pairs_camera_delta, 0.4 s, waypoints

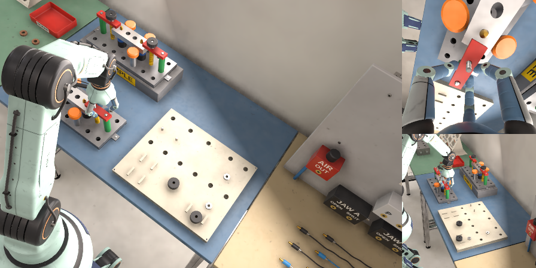R -346 -87 1216, -22 47 85, 58 -64 50, 25, tips 0 -30 146, 15 8 144, -13 9 144. Base. Camera 1149, 16 -49 -86

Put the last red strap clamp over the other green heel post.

position x=+0 y=+1 z=+1 rotation rx=+0.0 ry=+0.0 rz=+0.0 grip=+8 thumb thumb_x=+0 thumb_y=-5 thumb_z=+0 index index_x=+4 index_y=+3 index_z=+0 middle middle_x=-4 middle_y=+3 middle_z=+0 | base forward=+0 left=+0 turn_left=+0.0
